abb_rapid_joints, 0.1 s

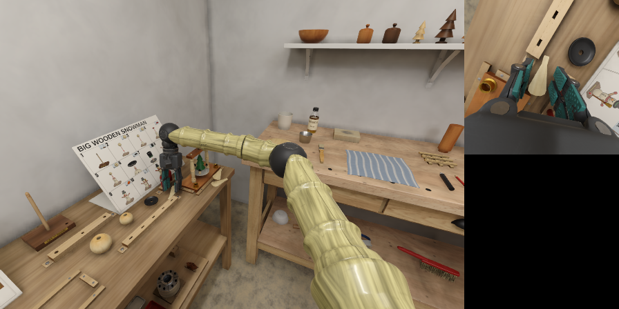R joints 90 34 90 71 104 93 -103, 884 -193 864, -18 15 -97, 65 76 0, 41. Torso joints 536. Base. Head -31 28. Camera 129 -48 1412, 76 -45 -48, -51 -86 0
MoveAbsJ [90.4,34.4,90.0,71.2,103.6,93.5,-102.5], vmax, fine, tool0;
g_MoveTo 41.0;
Set_torso [536.1];
Set_base [0.0,0.0,0.0];
Set_head [-30.8,28.4];

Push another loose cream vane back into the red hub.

MoveAbsJ [89.9,34.1,89.9,70.5,103.8,93.3,-103.0], vmax, fine, tool0;
Set_base [-0.2,0.0,0.0];
Set_head [-30.7,28.5];
